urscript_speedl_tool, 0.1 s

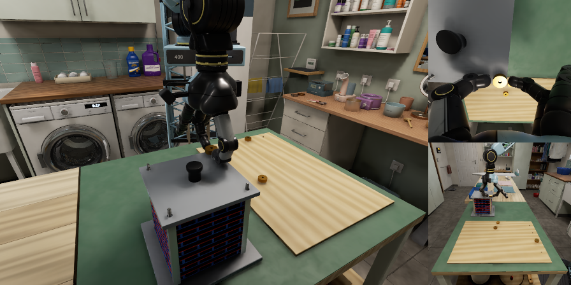R -4 239 436, 0 100 0, -45 0 90, 33, tips 0 -29 157, 30 123 159, 0 27 160, -30 125 157. Base. Camera 413, 0 44 90, 100 -1 0

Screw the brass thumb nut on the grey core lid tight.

speedl(in_tool([0.000, 0.000, 0.000, 0.00, 0.00, 0.00]), a=5)
rq_move(216)
set_thumb([0.000, 0.000, 0.000])
set_index([0.000, 0.000, 0.000])
set_middle([0.000, 0.000, 0.000])
set_ring([0.000, 0.000, 0.000])
set_base([0.000, 0.000, 0.00])
